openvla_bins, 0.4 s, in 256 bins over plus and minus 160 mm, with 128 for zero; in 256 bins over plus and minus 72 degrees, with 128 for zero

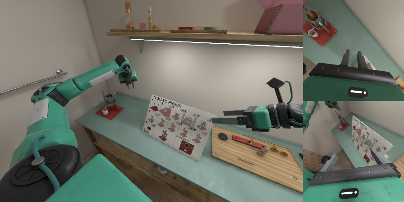R 270 59 386, -59 14 79, 78 -13 61, 110. L -151 -107 743, 3 49 87, 98 -18 6, 25. Base. Camera 658, 0 -81 -58

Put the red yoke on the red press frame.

128 128 128 128 128 128 255 128 128 128 128 128 128 57 152 36 128
